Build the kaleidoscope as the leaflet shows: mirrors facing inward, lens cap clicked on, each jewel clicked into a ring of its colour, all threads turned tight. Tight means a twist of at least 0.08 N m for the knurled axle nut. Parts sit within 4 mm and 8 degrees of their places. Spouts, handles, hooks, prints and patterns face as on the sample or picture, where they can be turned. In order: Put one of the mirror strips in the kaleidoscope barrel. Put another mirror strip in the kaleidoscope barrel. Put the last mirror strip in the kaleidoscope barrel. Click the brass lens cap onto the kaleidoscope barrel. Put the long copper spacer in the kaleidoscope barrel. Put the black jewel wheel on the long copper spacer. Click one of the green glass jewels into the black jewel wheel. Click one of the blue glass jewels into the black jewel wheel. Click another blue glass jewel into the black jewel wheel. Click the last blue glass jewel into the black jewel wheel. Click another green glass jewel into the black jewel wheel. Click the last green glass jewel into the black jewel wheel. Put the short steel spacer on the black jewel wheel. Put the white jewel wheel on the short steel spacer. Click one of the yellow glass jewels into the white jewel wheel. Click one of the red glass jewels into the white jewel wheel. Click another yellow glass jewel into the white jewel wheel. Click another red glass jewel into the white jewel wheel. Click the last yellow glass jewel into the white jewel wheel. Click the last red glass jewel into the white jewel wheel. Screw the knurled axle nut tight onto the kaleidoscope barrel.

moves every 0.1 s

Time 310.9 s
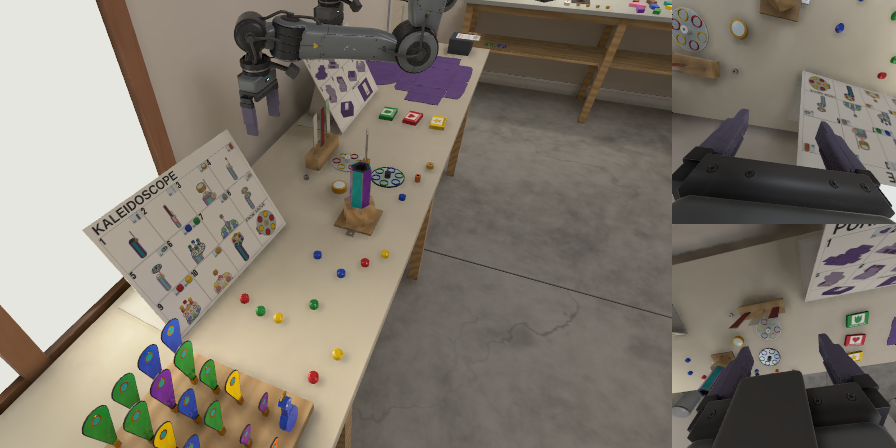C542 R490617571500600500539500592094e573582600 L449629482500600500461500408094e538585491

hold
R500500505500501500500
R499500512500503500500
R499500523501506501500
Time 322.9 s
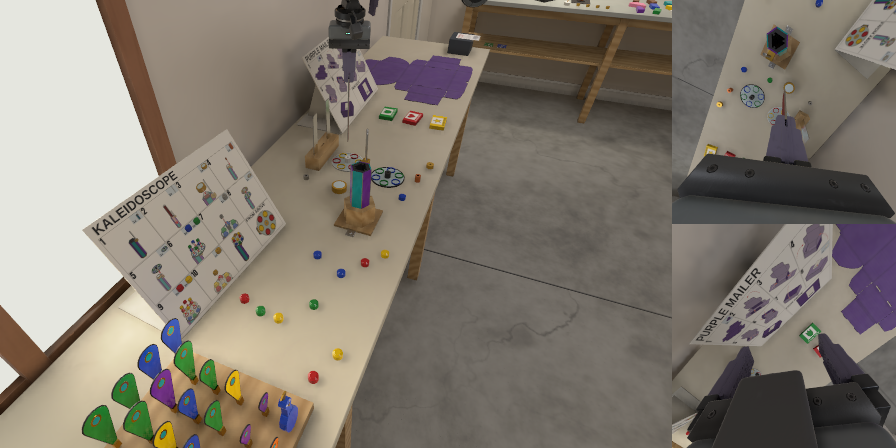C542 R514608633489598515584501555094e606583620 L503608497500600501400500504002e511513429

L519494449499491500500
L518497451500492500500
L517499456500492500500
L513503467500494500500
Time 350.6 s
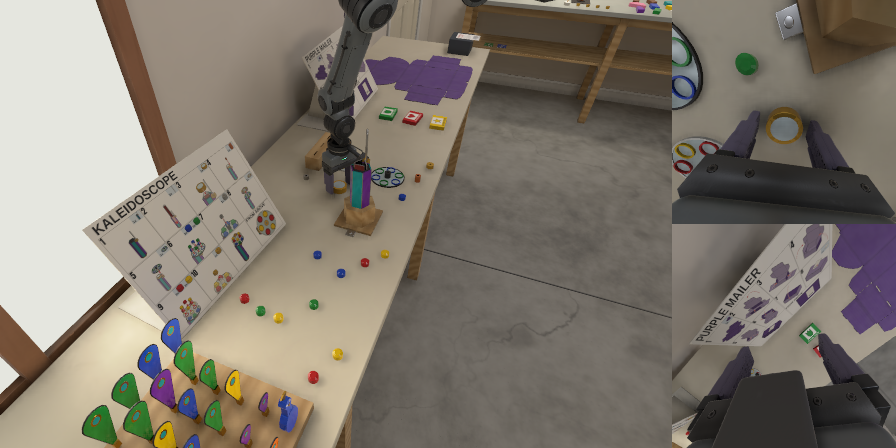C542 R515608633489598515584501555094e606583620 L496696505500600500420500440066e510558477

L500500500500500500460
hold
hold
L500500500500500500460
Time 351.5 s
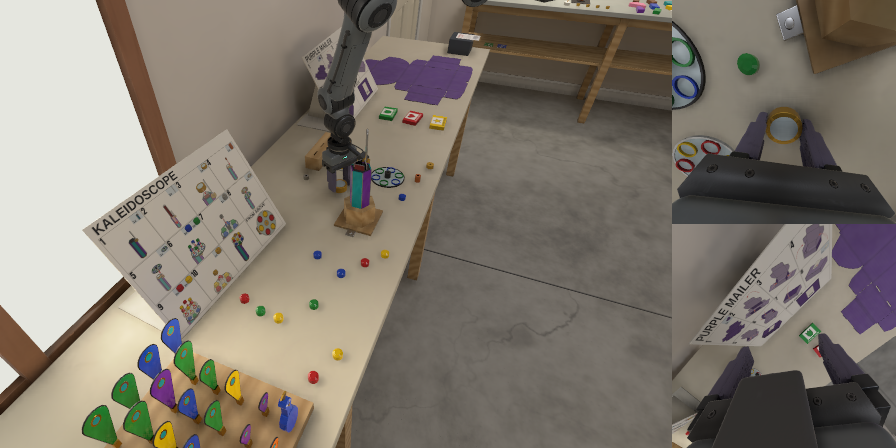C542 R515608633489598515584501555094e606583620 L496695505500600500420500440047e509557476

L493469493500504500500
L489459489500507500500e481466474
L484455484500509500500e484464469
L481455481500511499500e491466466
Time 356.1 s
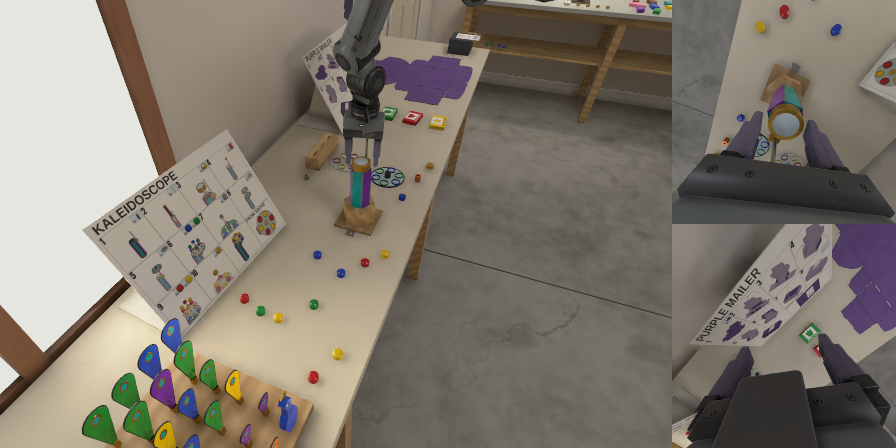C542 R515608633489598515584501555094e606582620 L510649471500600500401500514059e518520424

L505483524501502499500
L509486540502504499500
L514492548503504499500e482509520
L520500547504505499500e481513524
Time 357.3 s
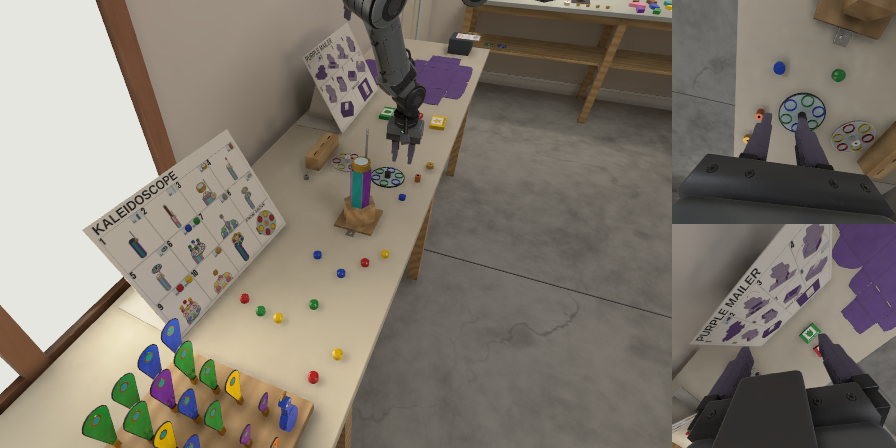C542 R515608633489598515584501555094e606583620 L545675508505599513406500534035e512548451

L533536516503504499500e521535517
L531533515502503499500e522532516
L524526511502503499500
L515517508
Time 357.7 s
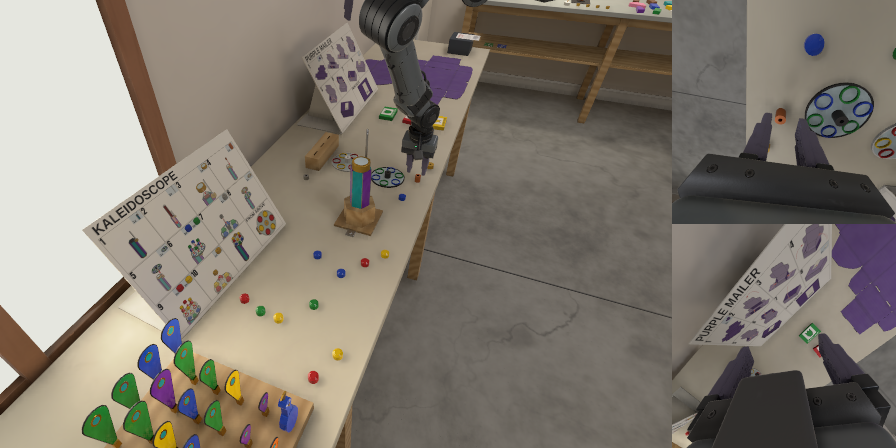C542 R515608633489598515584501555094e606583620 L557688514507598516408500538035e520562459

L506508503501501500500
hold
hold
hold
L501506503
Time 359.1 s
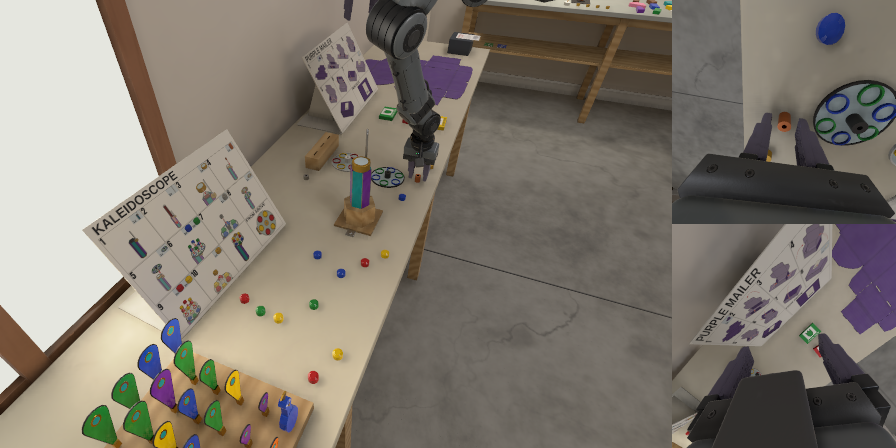C542 R515608633489598515584501555094e606583620 L559694516507598517408500539032e524567464

hold
hold
hold
L499496499
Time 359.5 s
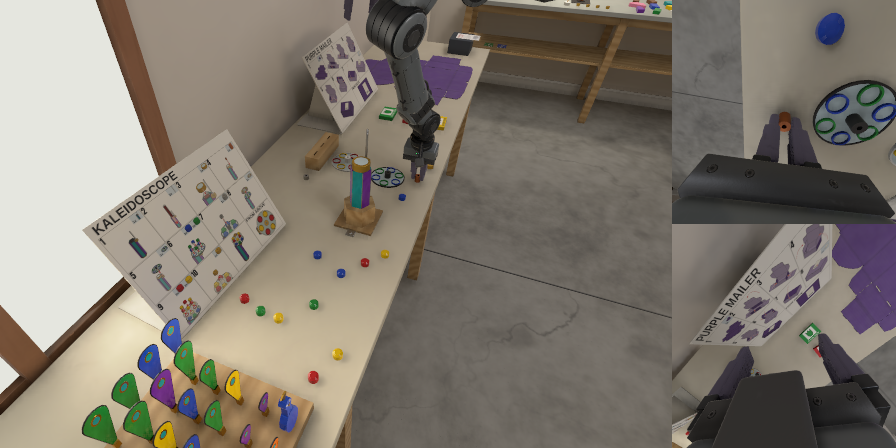C542 R515608633489598515584501555094e606583620 L559694516507598517408500539017e524567464

L498489498
L493479494
L486471488e484478480
L479466483e482471475
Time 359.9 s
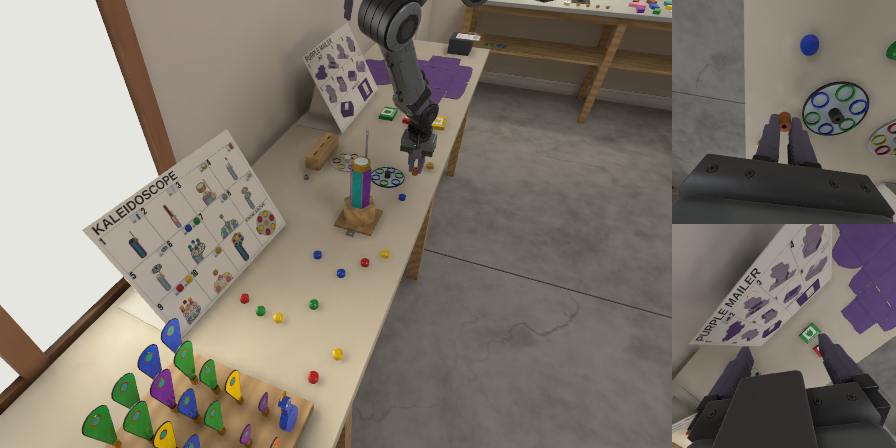C542 R515608633489598515584501555094e606583620 L554684512507598517408500539017e519561458

L477463480e484468471
L477461479
L476461480
L476461480
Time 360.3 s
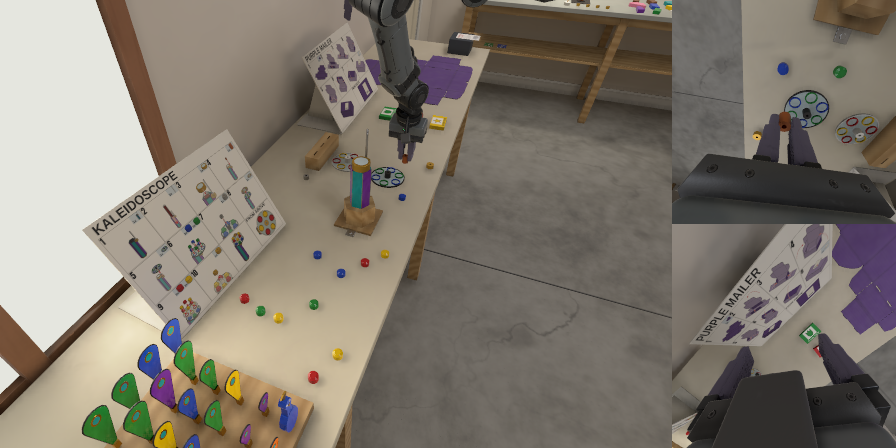C542 R514608633489598515584501555094e606583620 L543666503507598517408500539017e514546444

L476462480
L476462479
L475462479e505463474
L475461479
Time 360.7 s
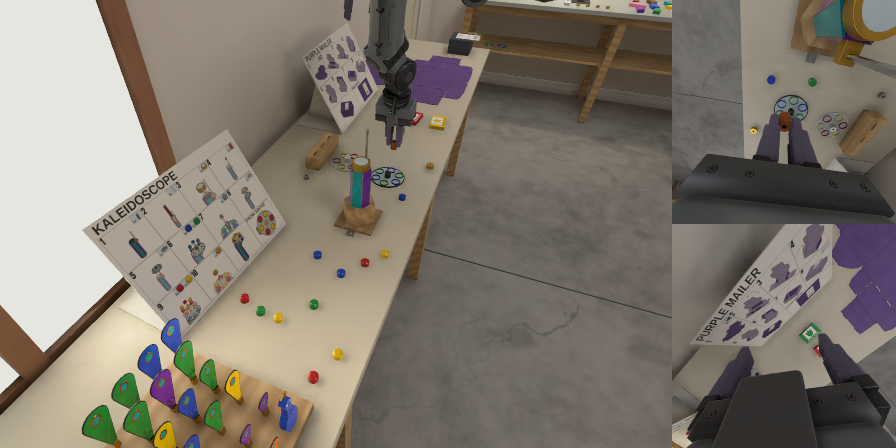C542 R515608633489598515584501555094e606583620 L532649494507598517408500539017e515529430

L476461480
L477462480
L475462480
L476463480
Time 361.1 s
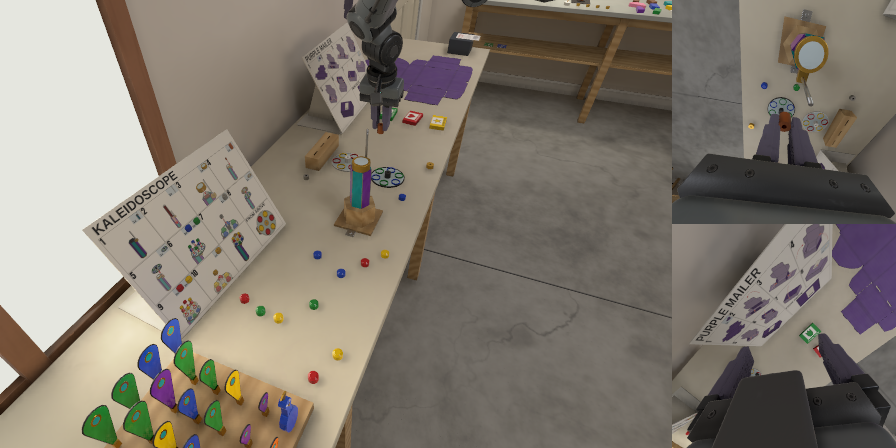C542 R515608633489598515584501555094e606583620 L521632485507598517408500539017e523515419

L478465481
L482473485
L487485490
L493495494
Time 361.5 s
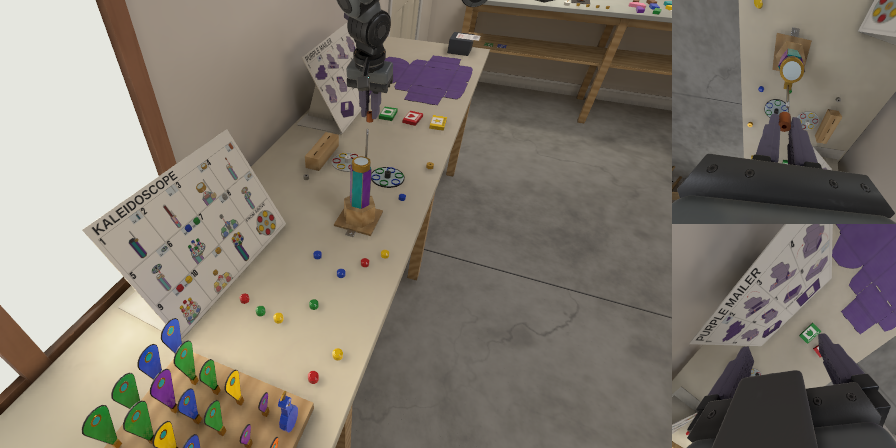C542 R515608633489598515584501555094e606583620 L514622479507598517408500539017e531508413

L497500497
L499502500
L500502501500501500500
hold
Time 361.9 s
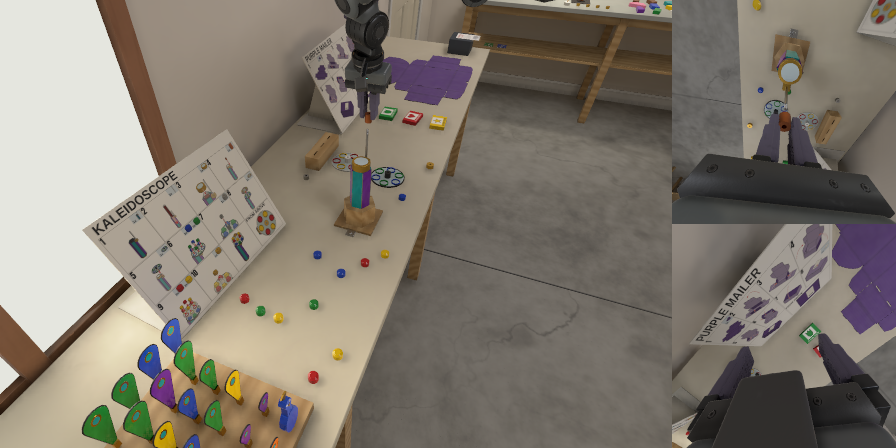C542 R515608633489598515584501555094e606583620 L514622479507598517408500539017e531508413

hold
hold
L500502500
L499504500
L499505500
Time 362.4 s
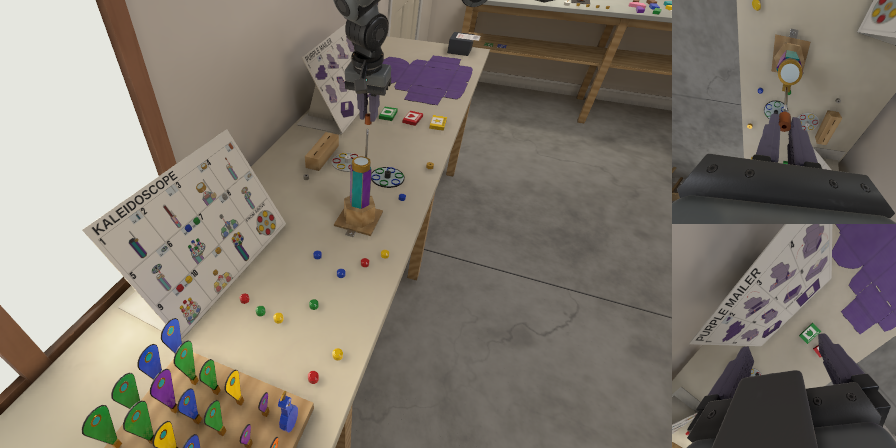C542 R515608633489598515584501555094e606583620 L514623479507598517408500539017e530509413

L499506500
L500506500
L500505499
L500505499501500500500
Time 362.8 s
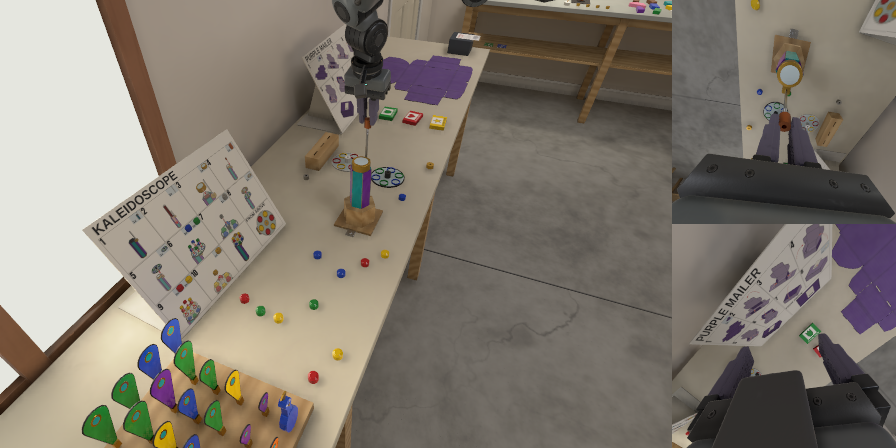C542 R515608633489598515584501555094e606583620 L514626479507598517408500540017e529509414

L500505500502500499500
L500505500503500499500
L499505499
L499505499502500499500
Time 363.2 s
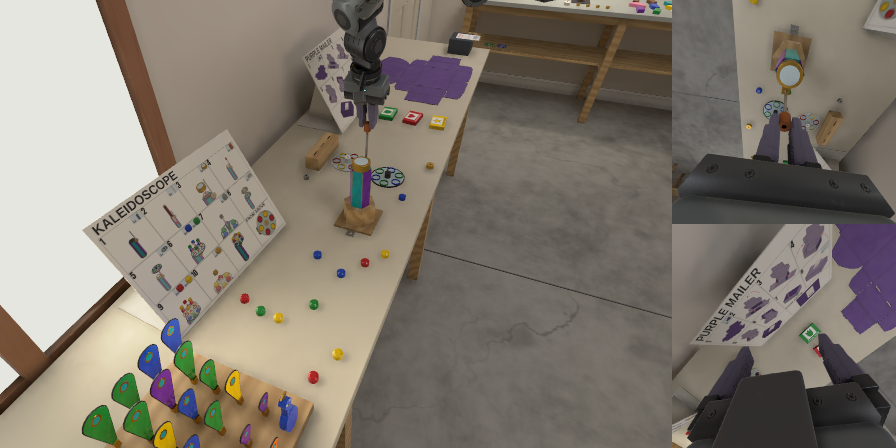C542 R515608633489598515584501555094e606583620 L514628479509598520408500540017e529510414

L500505499502500499500
L500505499
L500505499
L500506500
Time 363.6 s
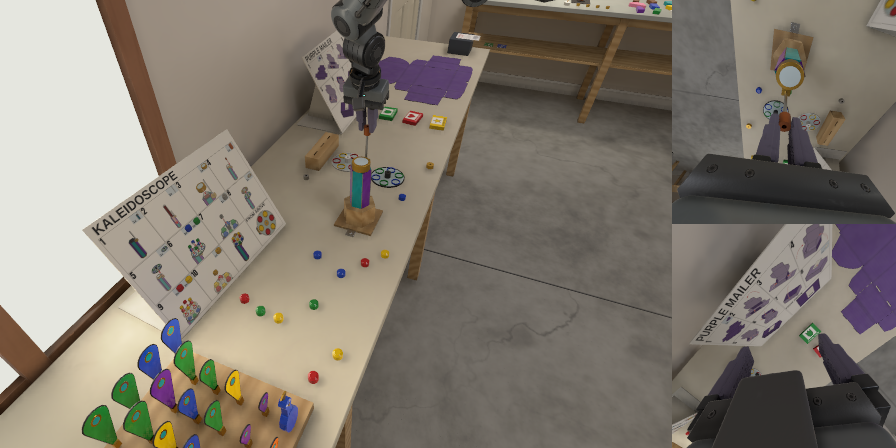C542 R515608633489598515584501555094e606583620 L514630479509597522408500540017e529510414

L500505500
L500503499
L500501499
hold
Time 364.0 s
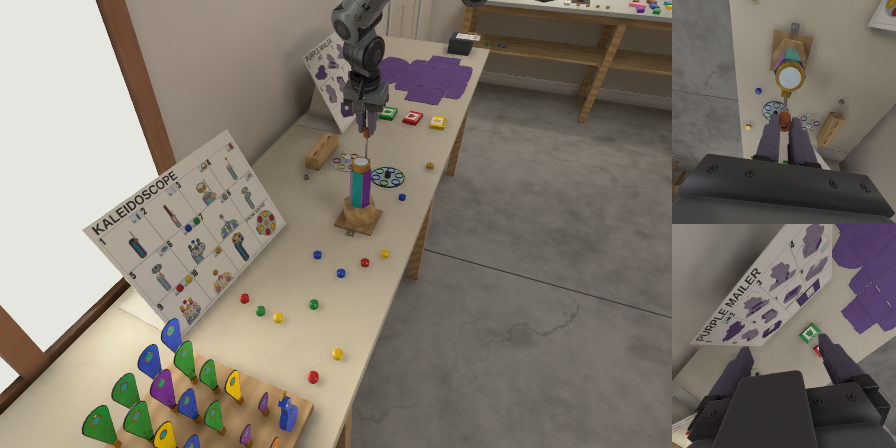C542 R515608633489598515584501555094e606583620 L514632478509597522408500539017e528511415

hold
L500504501498500501500
L501510501496500502500
L501518501496500501500
L500524501497500501500
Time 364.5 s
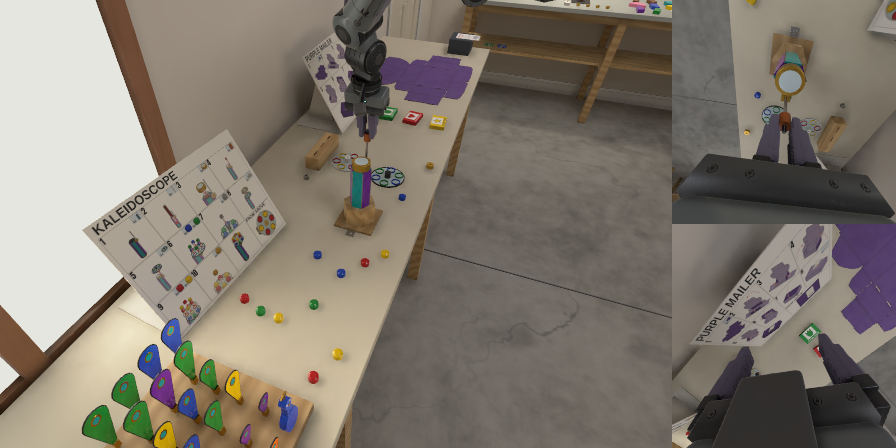C542 R515608633489598515584501555094e606583620 L514637479508598518408500539017e525514417

L500527501e484512514
L500527500
L499522500
L501515500500500500511
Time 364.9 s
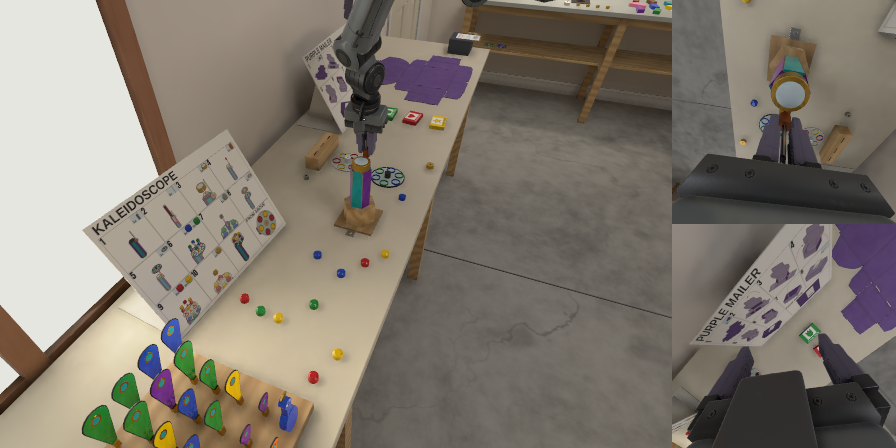C542 R514608633489598515584501555094e606583620 L514647479507598516408500540017e519519423

L500507500
hold
hold
hold
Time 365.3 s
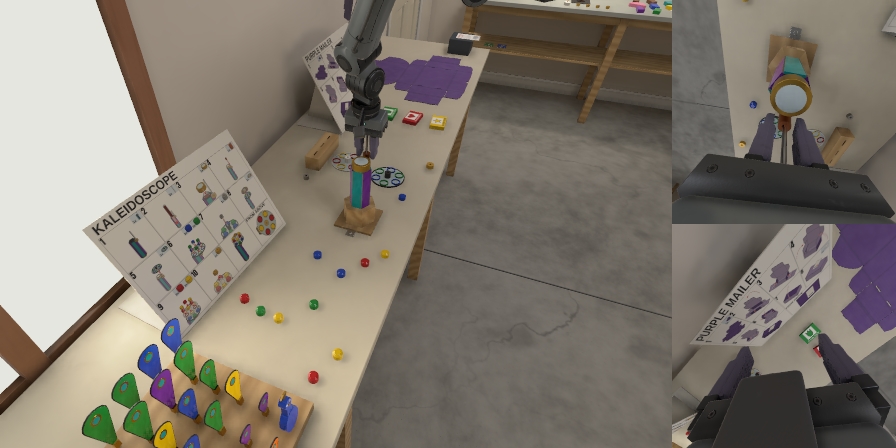C542 R515608633489598515584501555094e606583620 L514650479507598516408500540028e519520424

L501493503500499500500
L503488508500497500509
L509492519498492501500
L516501531497487501500
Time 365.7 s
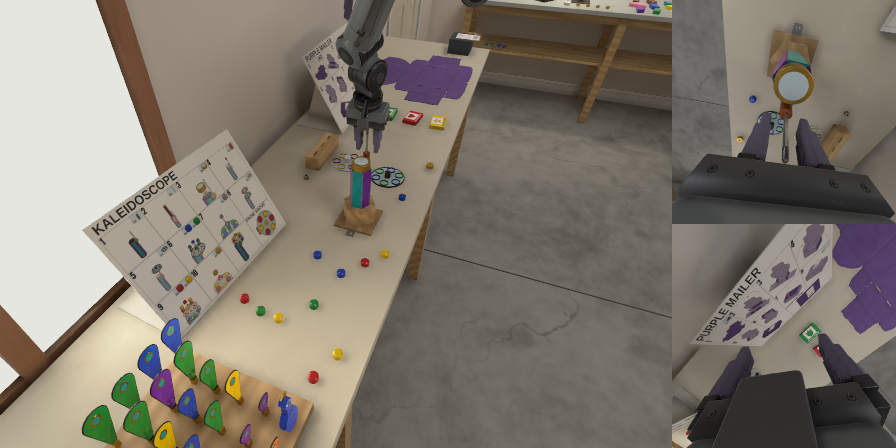C542 R514608633489598515584501555094e606583620 L516647483505599515406500534037e518520424

L518513536497485501500
L516523534496484501500
L515532530496484500500e483534536
L514537527497484500500e488536538
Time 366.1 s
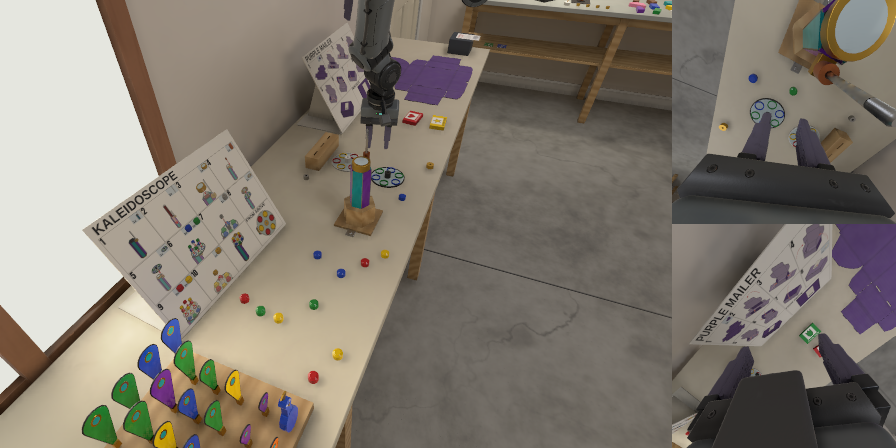C542 R515608633489598515584501555094e606583620 L522654497501599511401500513037e511533437

L514539526497484500500
L514539526496484500500
L514539526496483500500
L514539526496483500500
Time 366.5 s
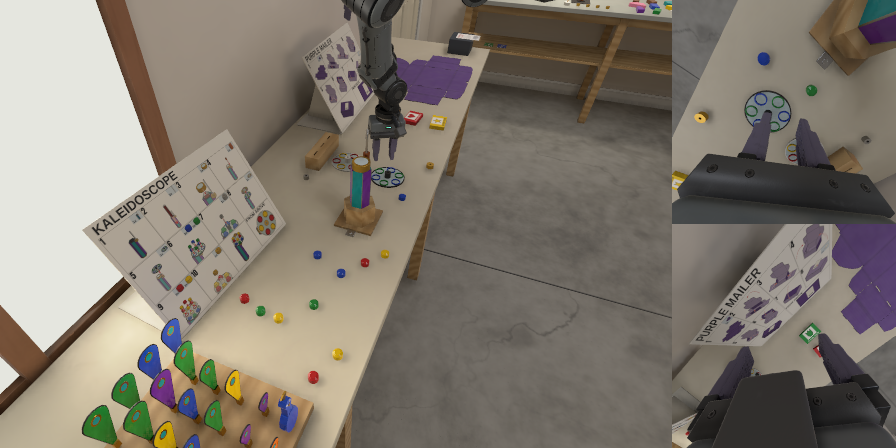C542 R514608633489598515584501555094e606583620 L529674510499600505401500485037e512550453

L513537525497485499500
L511533523497487499500e513528534
L508525516498489499500e511520527
L506516511499493500500
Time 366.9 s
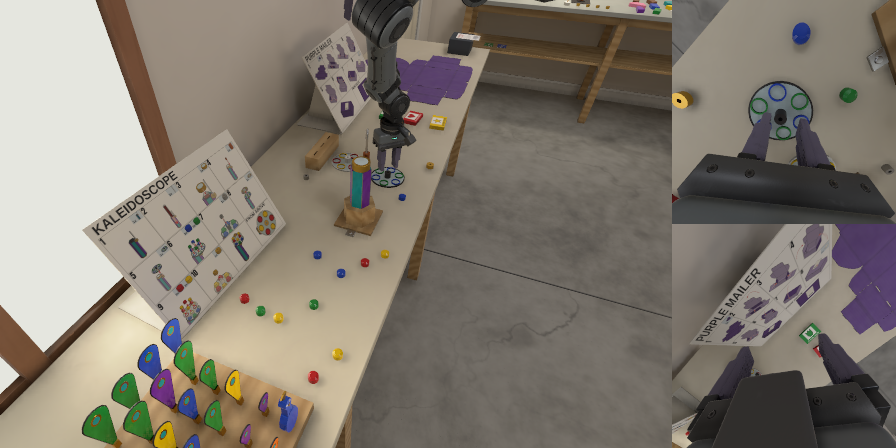C542 R515608633489598515584501555094e606583620 L535688520500600501406500465037e517563468

L503508504499497500500
L501502502
hold
hold
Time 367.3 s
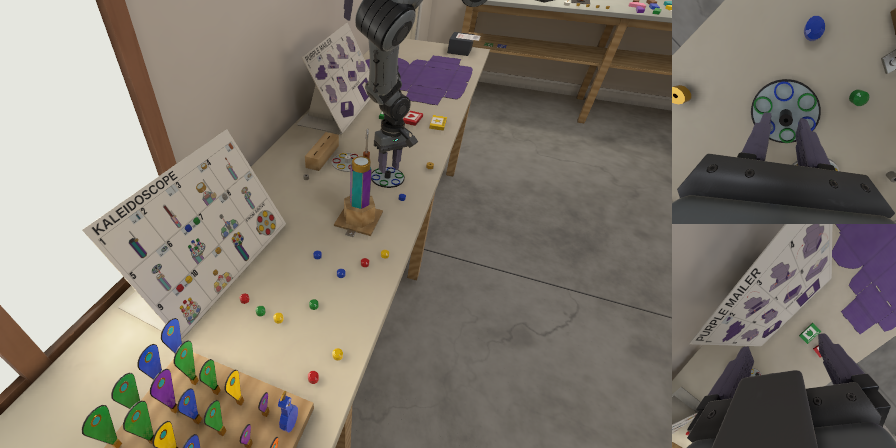C542 R515608633489598515584501555094e606583620 L536690521500600500407500462037e519565470

hold
hold
L499506498
L498512497
L500512498
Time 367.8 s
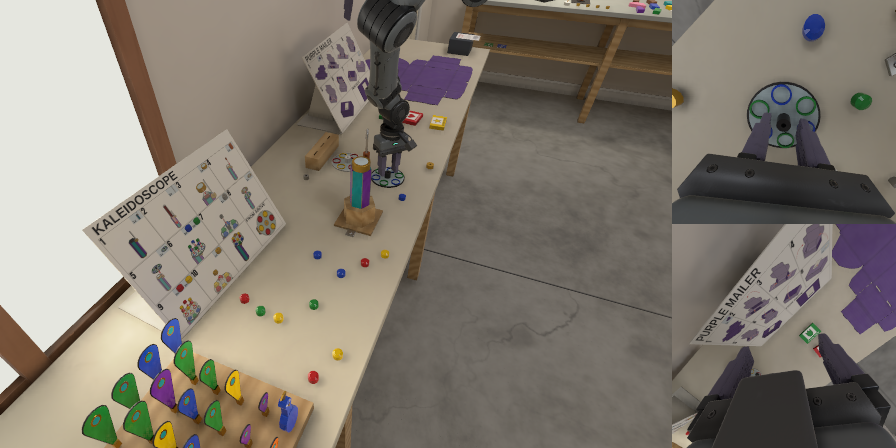C542 R515608633489598515584501555094e606583620 L535694520500600500407500462037e520566471

L500510500
hold
hold
hold
L500500500500500500464
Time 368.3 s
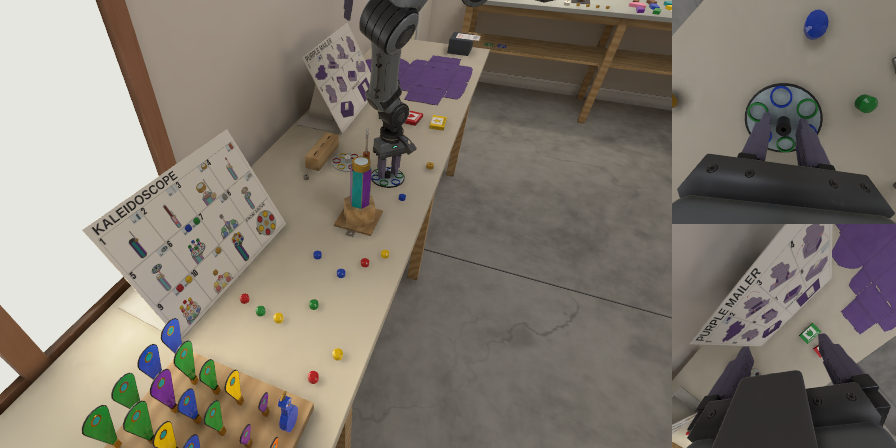C542 R514608633489598515584501555094e606583620 L535695520500600500407500462037e521567472

L500501500
hold
hold
hold
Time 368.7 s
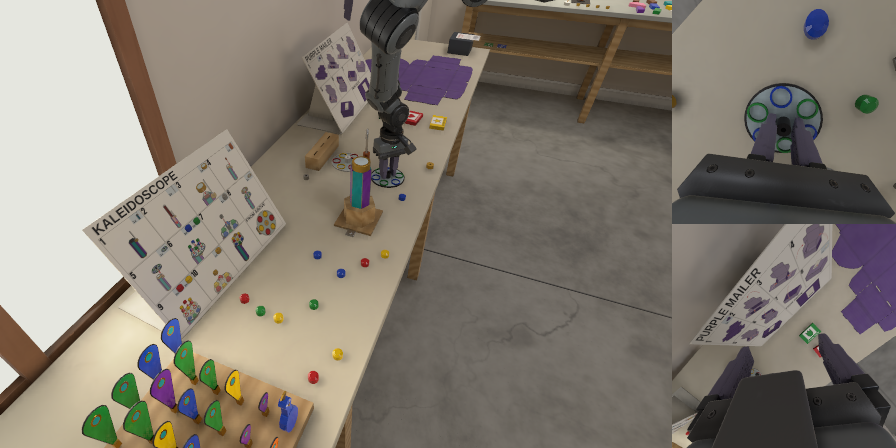C542 R515608633489598515584501555094e606583620 L535696520500600500407500462024e521567472

hold
hold
hold
L500495499
L499487498
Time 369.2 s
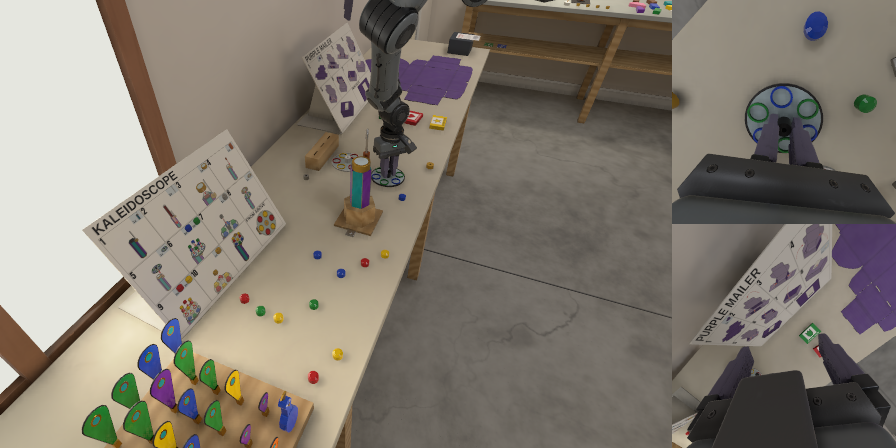C542 R515608633489598515584501555094e606583620 L535694520500600500407500462019e521567471

L496476495
L494465489e485480476
L492458484e484474471
L491455482e486472468
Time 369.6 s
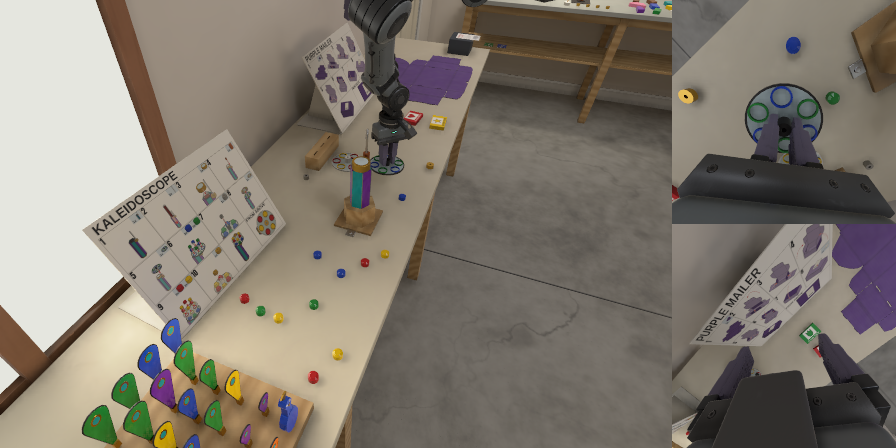C542 R514608633489598515584501555094e606583620 L532678514500600500407500462019e515558461

L491453482e489470468
L490452481e492469469
L490452481e495469470
L491453481e497469471
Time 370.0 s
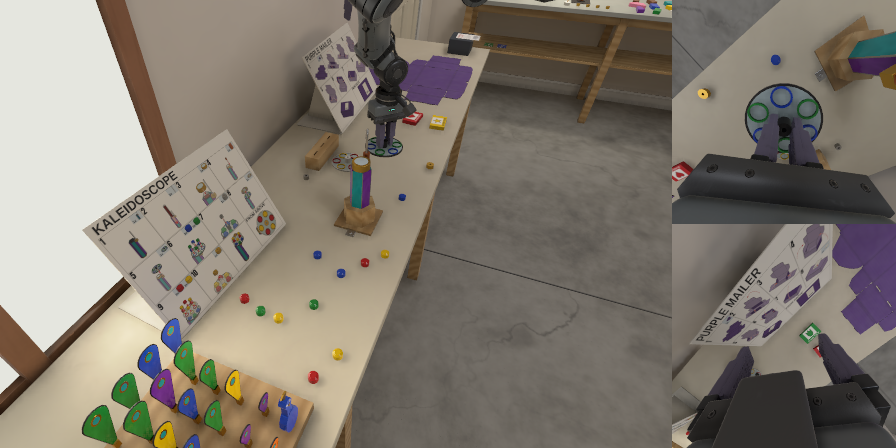C542 R514608633489598515584501555094e606583620 L528657506500600500407500462019e511545447

L491453481
L490453481
L490453481
L490453482
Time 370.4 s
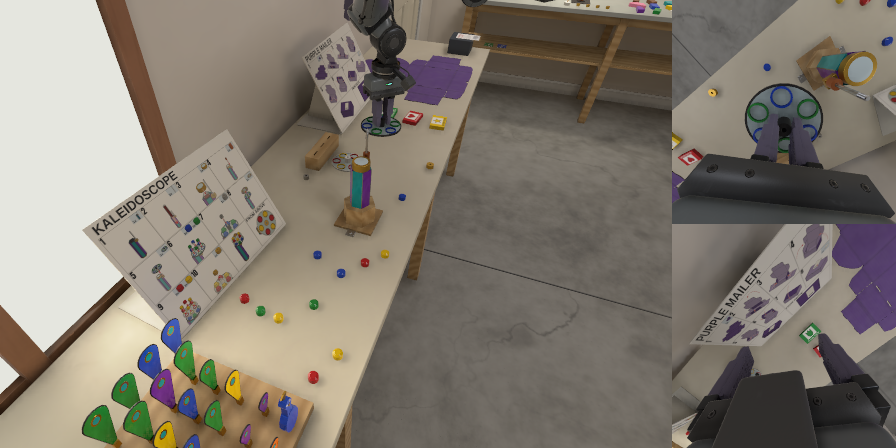C542 R515608633489598515584501555094e606583620 L524636498500600500407500462019e512531434

L489455480
L488458476
L485472471
L482495465
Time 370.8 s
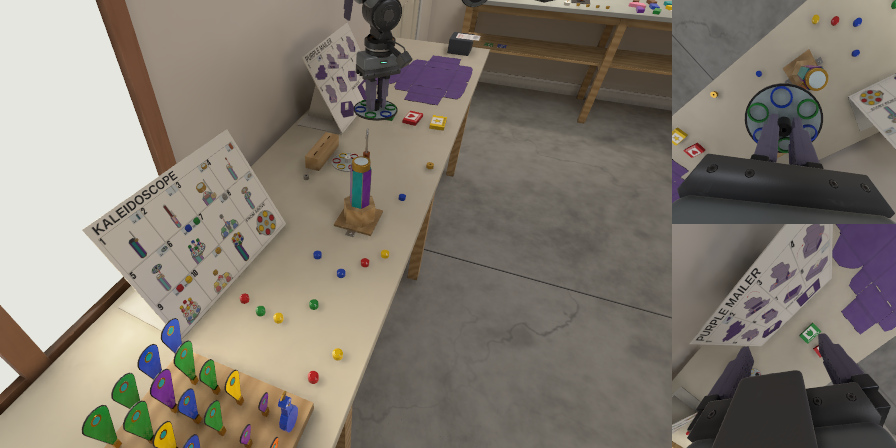C542 R514608633489598515584501555094e606583620 L518621487500600500407500462019e519518422

L484510468
L490514479
L495512490
L498507496
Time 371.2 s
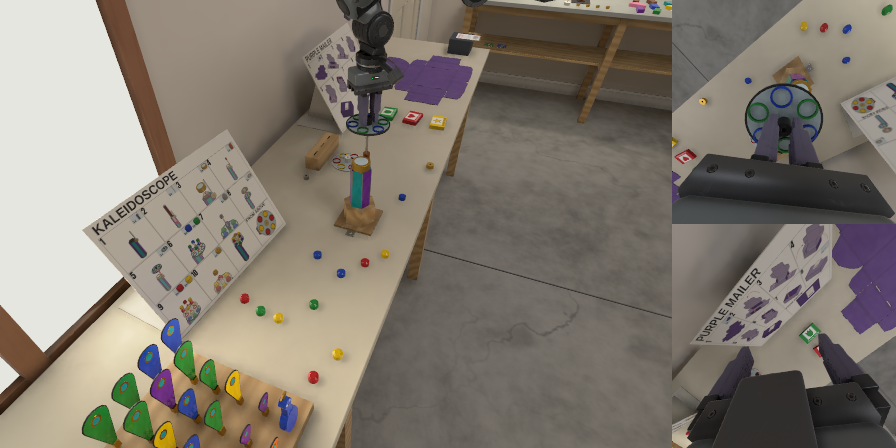C542 R515608633489598515584501555094e606583620 L514626478500600500407500462019e525515417

L499503499
hold
hold
hold
L500501500
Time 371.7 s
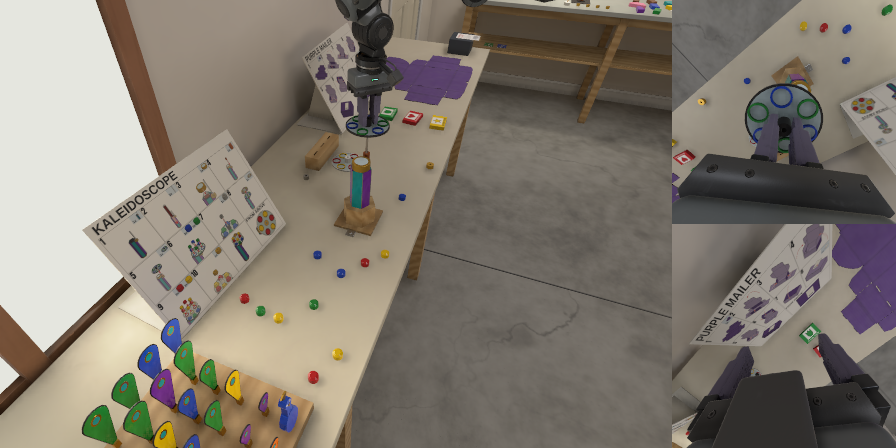C542 R515608633489598515584501555094e606583620 L514627478500600500407500462019e525515418

L500503500501500500500
L500504499502500499500
L500504499502500499500
L500505499502500499500
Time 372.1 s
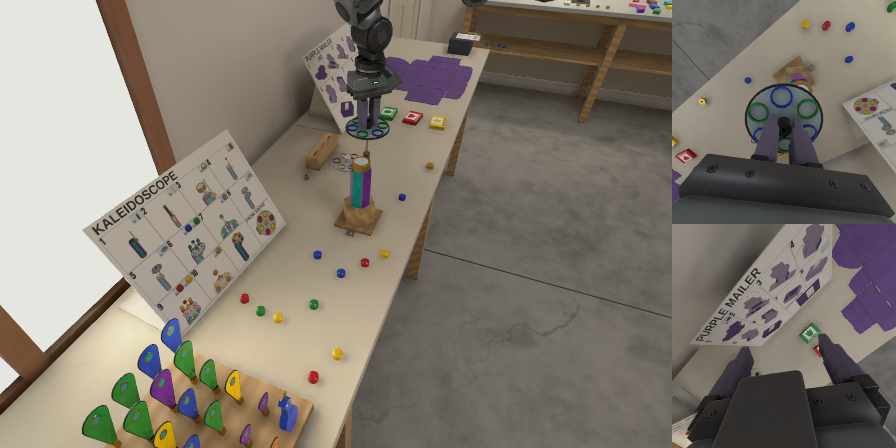C542 R515608633489598515584501555094e606583620 L513628478501600502407502462019e525515417

L500505499502500499500
L499504499502500500500
L499504499
L500505499501500500500
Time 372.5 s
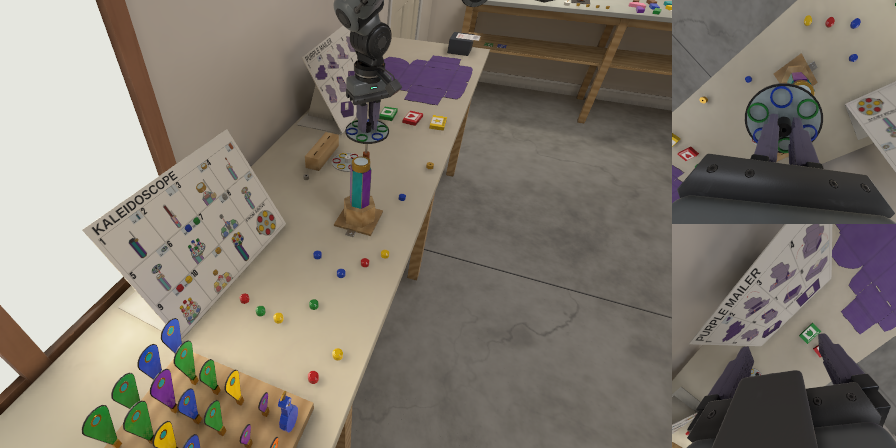C542 R515608633489598515584501555094e606583620 L513631478502600505407503462019e526515417

L500505500
L500504500
L500504500
L500504499
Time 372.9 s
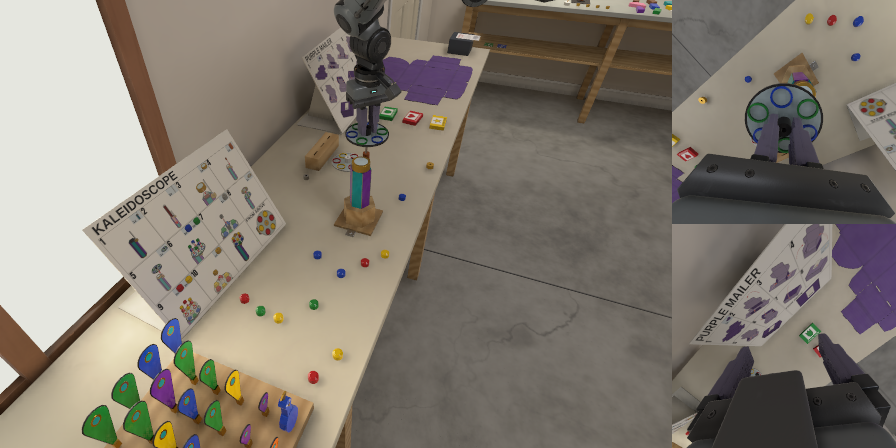C542 R515608633489598515584501555094e606583620 L513633478502600505407504462019e526516417

hold
hold
hold
L500505501498500500500
L500511501496500501500
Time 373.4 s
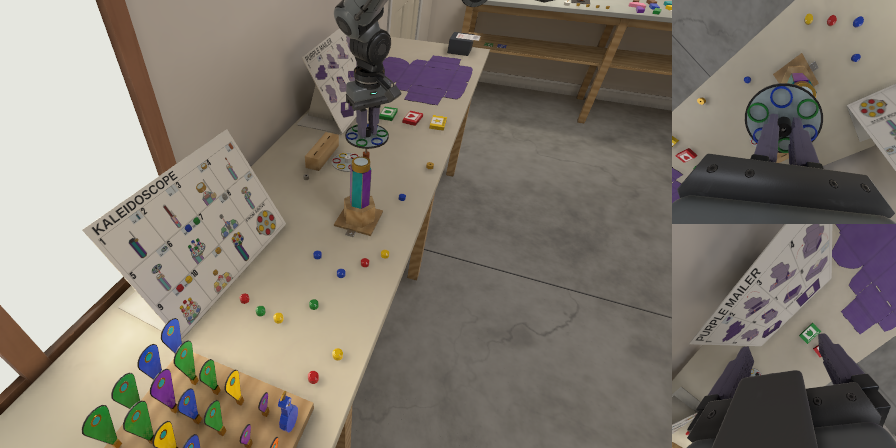C542 R515608633489598515584501555094e606583620 L513633478502600505407504462019e525517418

L501519502496500502500e487511512
L500524501497500501500
L499521500
L500516499500500500510
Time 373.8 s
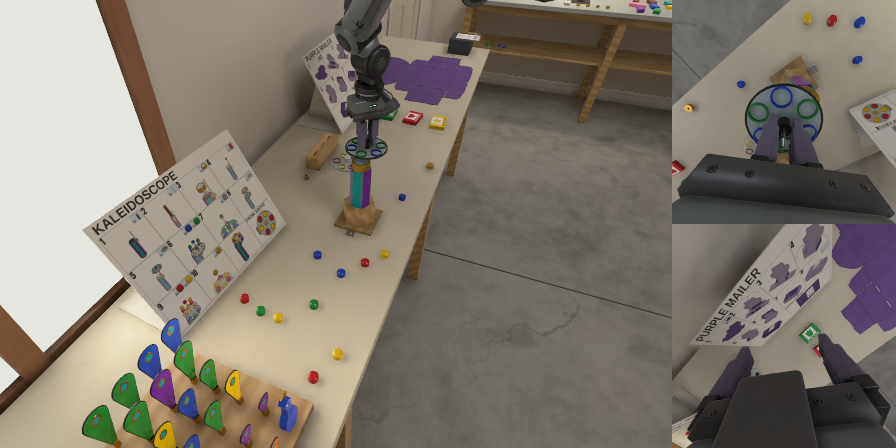C542 R515608633489598515584501555094e606583620 L513642478501600500407500462019e520522423

L500509499
hold
hold
hold
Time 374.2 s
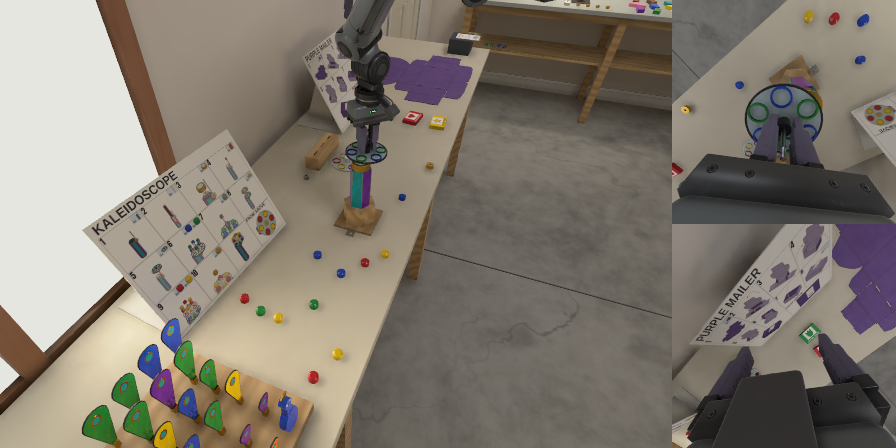C542 R515608633489598515584501555094e606583620 L514646478500600500407500462028e520523424

hold
L500498501
L498493503499499500500
L495489507498497500509
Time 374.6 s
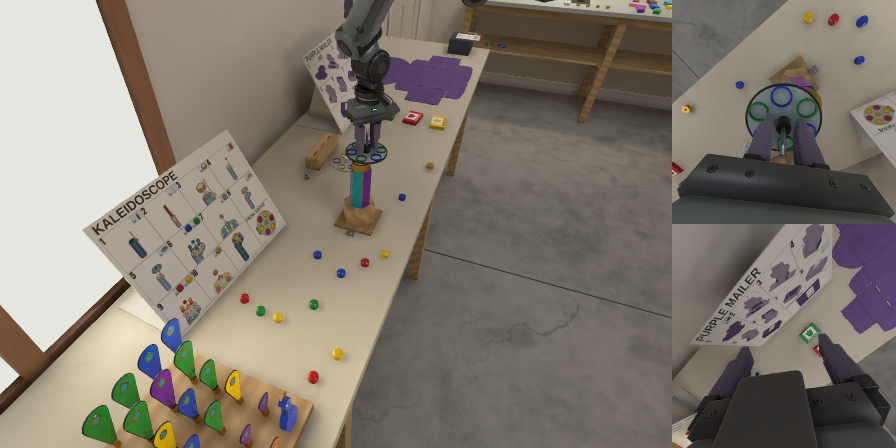C542 R515608633489598515584501555094e606583620 L514645478500600500407500462029e520523424

L489492518497494498500
L482497529494490497500
L477500536493488496500
L479503537492487495500
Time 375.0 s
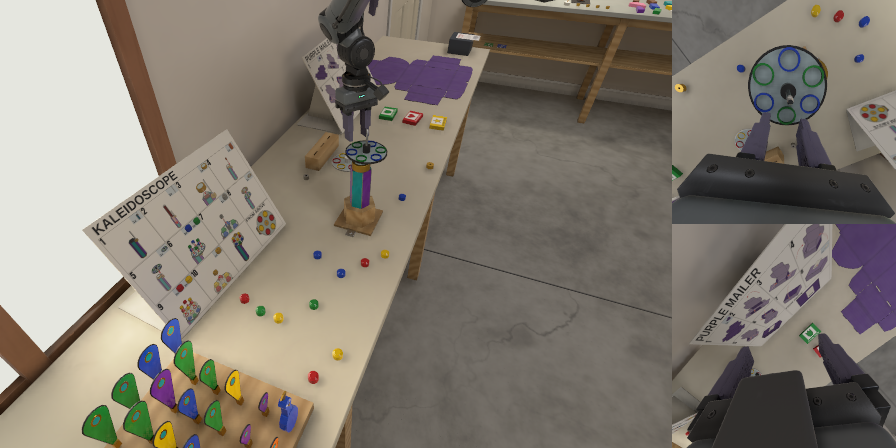C542 R515608633489598515584501555094e606583620 L508642488504600494412500452038e510529436

L488510530492486495500
L498519523492486494500
L511529512492486494500
L521536506493486494500
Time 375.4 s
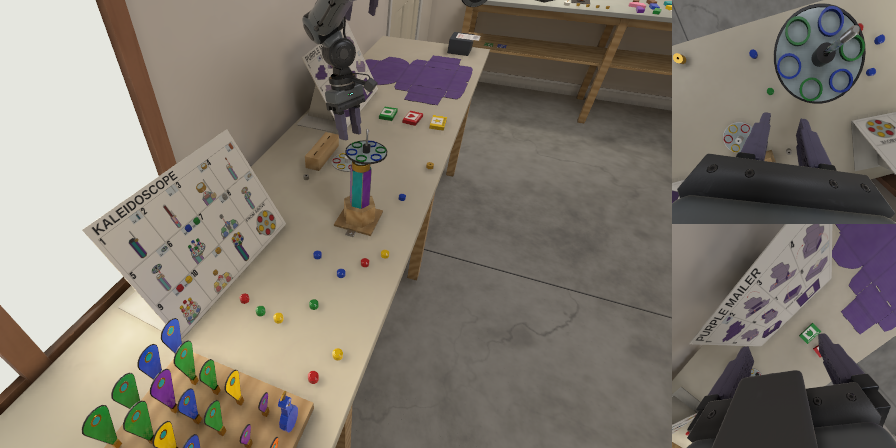C542 R514608633489598515584501555094e606583620 L505650500516597483426500432038e504539454

L525541501494488494500e505525525
L522543501496489495500e507525524
L513545501497493497500
L507547499499497498500
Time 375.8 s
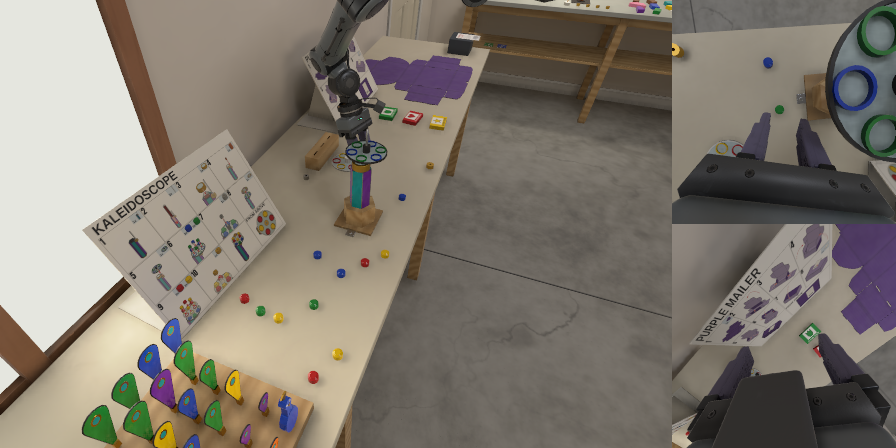C542 R514608633489598515584501555094e606583620 L513667501526594479438500422038e507551466

L502545500500499500500
L500541499
L500531500
L500520500
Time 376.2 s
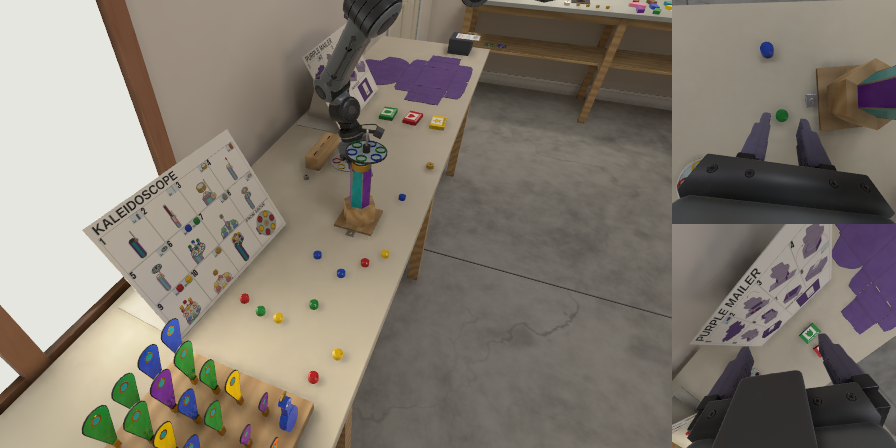C542 R515608633489598515584501555094e606583620 L515687501527594479439500421038e513561477

L498510499
hold
hold
hold
